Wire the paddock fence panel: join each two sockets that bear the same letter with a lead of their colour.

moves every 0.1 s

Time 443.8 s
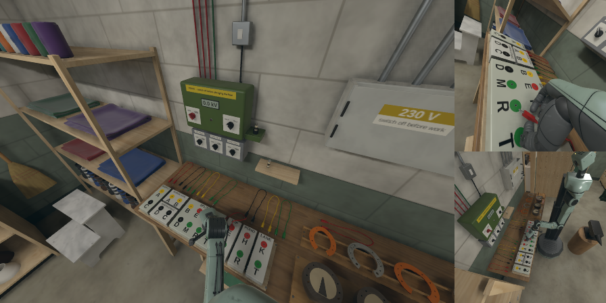C539 R477701341502600500463500593011t522535629i523577631m508552589r486548580e491675234 E438538

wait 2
Rt500503500i500496500
Rt501505500i501495500
Ri501495500
Ri500495500
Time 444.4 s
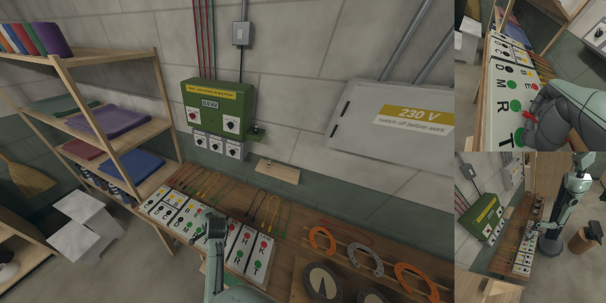C539 R477701341502600500463500593004t523539629i524572631m508552589r486548580e491675234 E438538

Ri500495500
Rt500501500i501495500
Rt500503500i501494500
Rt500503498i501496498r500500499
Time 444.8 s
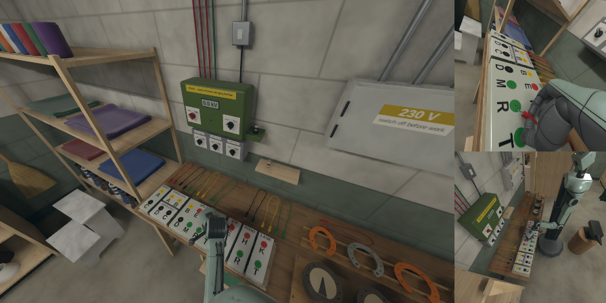C539 R477700341502600500463500593001t523540630i525568632m508552589r486548580e491675234 E438538

R500499499m500500499r500500498
R500499499t500506497i500495497m500500498
R500495500r500500498
R500489500i501495498m500500498
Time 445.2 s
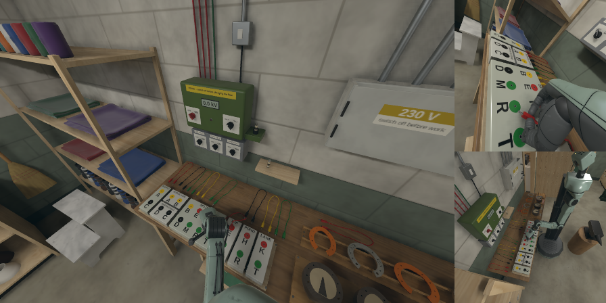C539 R477699341502600500463500593000t522541629i524567631m508552587r486548577e491675235 E438538

R500481500t501506498i501494497m500500498r500500498
R500473500
R499467502501500498500t501508497i501493496m500500498r500501498
R497463504503499494500
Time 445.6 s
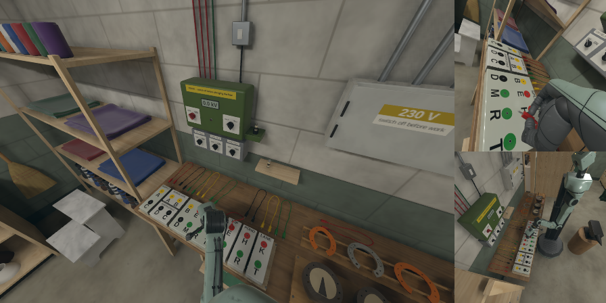C539 R477686341504600502463500593000t522541629i524567631m508552585r486549575e491675240 E438538

R494465507506498489500t502509496i502491495
R490470511509497483500
R488473513512496479500
R487476514514495476500t501510495i502490494m500500499r500500499
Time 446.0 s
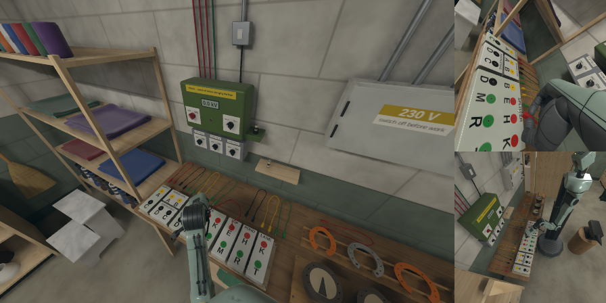C539 R474672347531593518458496591000t523541629i525567631m508552584r486549575e488674247 E438538

R486480515515495475500
R487485516515495474500t501512495i502488494m500500499
R488492516515495474500
R488501516515495475500t501512494i501487492m500500499r500500499
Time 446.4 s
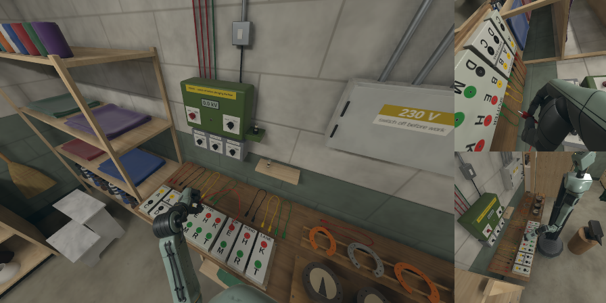C539 R469666355561568540449495586000t523542629i526567632m508552583r486549574e485674245 E438538

R489507516515495475500
R490512516515495474500t502513493i503486491m500500499
R490514515514495476500
R491513514513496479500t502515492i503485490m500500499r500500499
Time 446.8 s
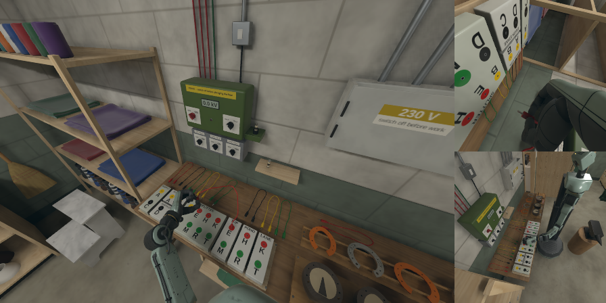C539 R465668363577531556442497581000t523542629i525567632m508552582r486549573e486675240 E438538

R494511511510496483500
R497508507506497489500
R499505503503498494500t502516492i501484489m500500499
R500502501
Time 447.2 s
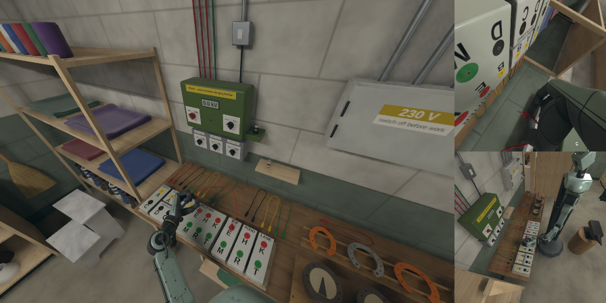C539 R463671366578514561439499579000t523542629i525567632m508552581r486549572e486675239 E438538

Rt503517491i502483488r500501499
hold
Rt503518490i504482488m500501499
hold
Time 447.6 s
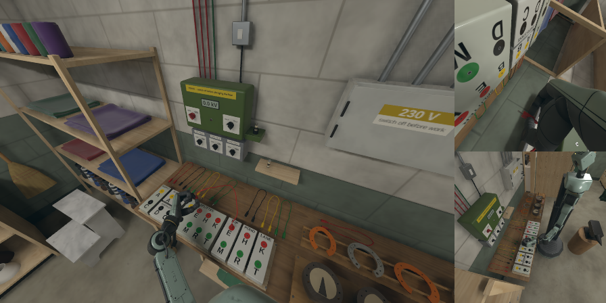C539 R463671366578514561439499579000t523542629i525567631m508553580r486550571e487675238 E438538

Rt502520489i504481487r500500499
hold
hold
Rt503521488i504480486m500500499
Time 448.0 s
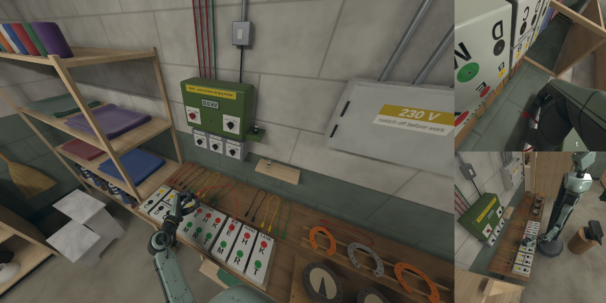C539 R463671366578514561439499579000t523542629i525567631m508553580r486550570e487675238 E438538

hold
Rt503522487i504479485r500500499
hold
Rt503523486i505478484m500500499
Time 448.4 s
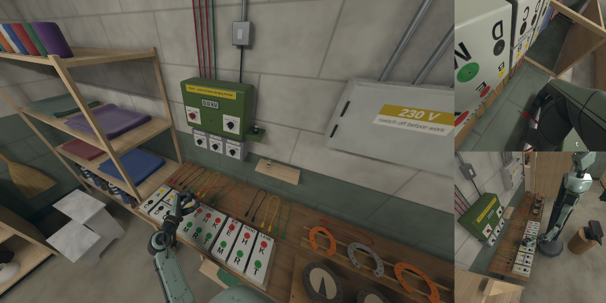C539 R463671366578514561439499579000t523542629i525567631m508553579r486550570e487675238 E438538

hold
hold
Rt503525486i505477483m500500499r500501499
hold
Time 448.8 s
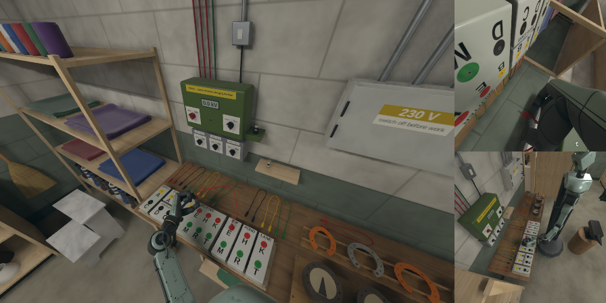C539 R463671366578514561439499579000t523542629i525567631m508553578r486551569e487675238 E438538

Rt504525485i506476482m500500499
Rt504526484i506475481
hold
hold
Rt503527482i506474480m500501499r500500499
